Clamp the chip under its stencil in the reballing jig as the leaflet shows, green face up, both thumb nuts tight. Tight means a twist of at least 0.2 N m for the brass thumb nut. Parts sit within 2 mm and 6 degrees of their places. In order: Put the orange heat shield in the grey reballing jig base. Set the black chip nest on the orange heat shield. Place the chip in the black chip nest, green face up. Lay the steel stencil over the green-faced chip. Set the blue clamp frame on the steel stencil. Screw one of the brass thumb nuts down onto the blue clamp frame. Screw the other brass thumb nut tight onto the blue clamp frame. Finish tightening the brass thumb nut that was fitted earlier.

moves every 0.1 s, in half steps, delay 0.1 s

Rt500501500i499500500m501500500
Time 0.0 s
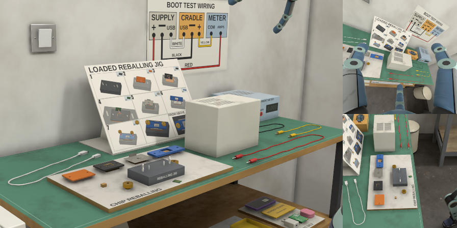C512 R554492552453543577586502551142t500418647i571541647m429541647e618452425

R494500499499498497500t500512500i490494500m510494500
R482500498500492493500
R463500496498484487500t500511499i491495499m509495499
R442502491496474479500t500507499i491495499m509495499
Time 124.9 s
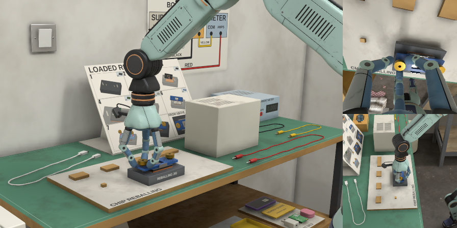C512 R482594535500600500586500550030t500476647i520511647m480511647e543480500

R500500500500390500500
R500500500498392499500
R500500500498392499500
R500500500499392502500i500501500
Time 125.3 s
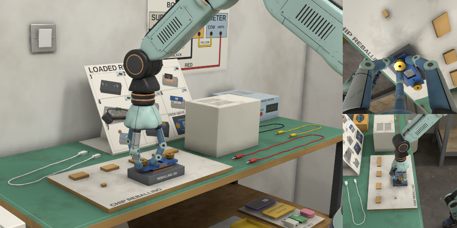C512 R482594535500600500522500598030t500477647i520511646m480511647e543480500

R500500500499392502500
R500500500500390500500
R500500500500392500500
R500500500500392500500
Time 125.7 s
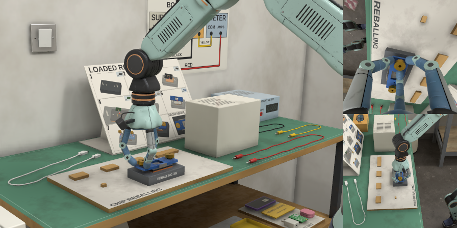C512 R482594535499600500444500583030t500477647i520512646m480512647e544479500

R500500500500392500500
R500500500500392500500
R500500500500392500500
R500500500500390500500
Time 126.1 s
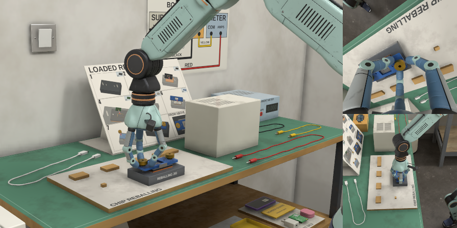C512 R482594535499600500401499516030t500477647i520512646m480512647e544479500

R500500500500392500500
R500500500500392500500
R500500500500392500500
R500500500500392500500
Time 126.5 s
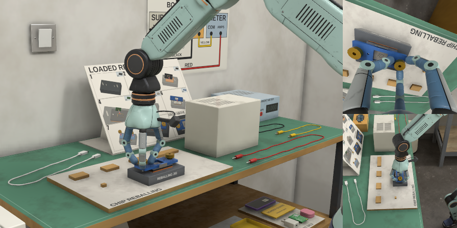C512 R482594535499600500422499438030t500477647i520512646m480511647e544479500

R500500500500392500500
R500500500500392500500
R500500500500390500500
R500500500500392500500
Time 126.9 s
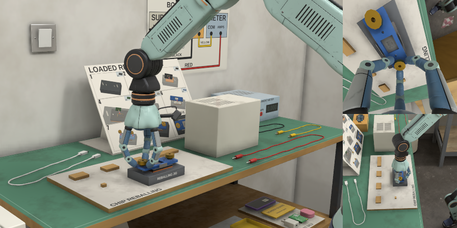C512 R482594535499600499492499400030t500477647i520512646m480512647e544480500

R500500500500390500500
R500500500500398500500
R500500500500436500500
R500500500500476500500
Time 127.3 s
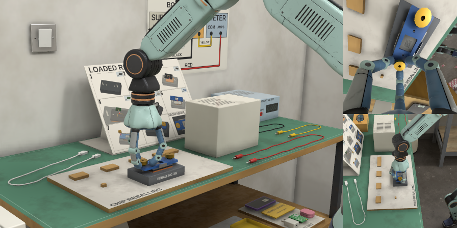C512 R482594535500600500566500425030t500477647i520512646m480511647e543480500

hold
Rt500505500i496498500m504498500
hold
Rt500505500i496498500m504498500
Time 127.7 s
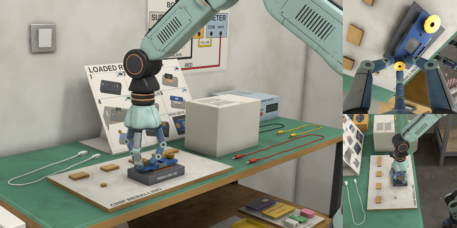C512 R482594535500600500574500432029t500478647i520511647m480511647e543480500

Rt500500499i496497500m504497500
Rt500503499i498499499m502498499
Rt500506498i494496497m506496497
Rt500509497i492496496m508495496
Rm508496496
Rt500507497i492496496m508495496
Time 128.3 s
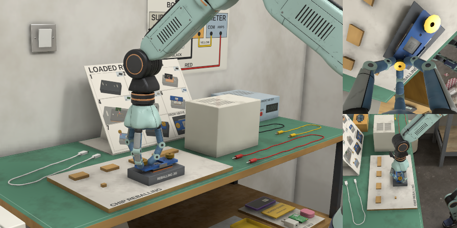C512 R482594535500600500573500432021t500482647i516509646m484509647e543480500

hold
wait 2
R500500500500546500500
R500500500500592500500
R500500500502608501500
